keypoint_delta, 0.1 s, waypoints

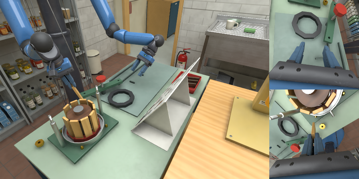R -301 422 606, 22 97 13, -88 26 -40, 9. L 8 489 840, -58 73 -37, -66 -15 74, 55. Base. Camera 1420, -1 60 80, 100 1 0

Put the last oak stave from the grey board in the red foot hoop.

R469504472470513461476502467 L500501499500500501500499501 B500500500
